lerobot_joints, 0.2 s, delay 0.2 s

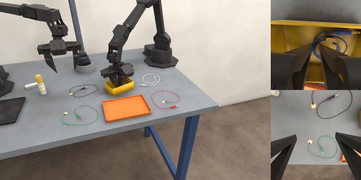R joints 59 18 79 0 84 60, 289 -93 1004, -2 -2 -100, 2 100 -2, 66. L joints 57 21 103 0 56 71, 283 121 866, 0 -1 -100, -25 97 -1, 11. Camera 1003 -56 1316, -79 29 -54, 35 93 -2
{"right_j1.pos": 58.6, "right_j2.pos": 17.9, "right_j3.pos": 79.4, "right_j4.pos": 0.3, "right_j5.pos": 84.1, "right_j6.pos": 59.8, "right_grip.pos": 100, "left_j1.pos": 57.3, "left_j2.pos": 21.0, "left_j3.pos": 102.8, "left_j4.pos": 0.4, "left_j5.pos": 55.6, "left_j6.pos": 71.2, "left_grip.pos": 17}

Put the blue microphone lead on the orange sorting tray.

{"right_j1.pos": 58.6, "right_j2.pos": 17.8, "right_j3.pos": 79.4, "right_j4.pos": 0.3, "right_j5.pos": 84.1, "right_j6.pos": 59.8, "right_grip.pos": 100, "left_j1.pos": 57.2, "left_j2.pos": 20.6, "left_j3.pos": 103.4, "left_j4.pos": 0.4, "left_j5.pos": 55.3, "left_j6.pos": 71.1, "left_grip.pos": 0}
